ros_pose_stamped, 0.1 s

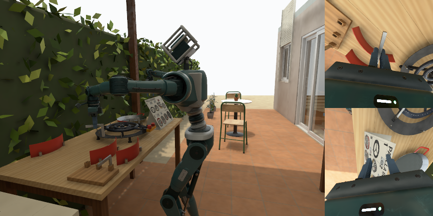R 439 -367 306, -1 1 -100, 93 37 0, 41. L 510 330 190, -1 1 -100, 47 -88 -1, 7. Base. Camera -239 1263 471, 32 -93 -16, -95 -32 -3
right_pose: {position: {x: 0.4393, y: -0.3669, z: 0.3059}, orientation: {x: -0.563, y: -0.827, z: -0.001, w: 0.005}}
right_gripper: {position: 0.0406}
left_pose: {position: {x: 0.5101, y: 0.3296, z: 0.1902}, orientation: {x: -0.970, y: -0.244, z: 0.004, w: 0.004}}
left_gripper: {position: 0.0075}
base: {forward: 0.0000, left: 0.0000, turn_left: 0.000}

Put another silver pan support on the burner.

right_pose: {position: {x: 0.4392, y: -0.3671, z: 0.3058}, orientation: {x: -0.563, y: -0.827, z: -0.001, w: 0.005}}
left_pose: {position: {x: 0.5209, y: 0.2644, z: 0.1912}, orientation: {x: -0.996, y: -0.094, z: 0.004, w: 0.000}}
left_gripper: {position: 0.0000}
base: {forward: -0.0001, left: 0.0000, turn_left: 0.000}
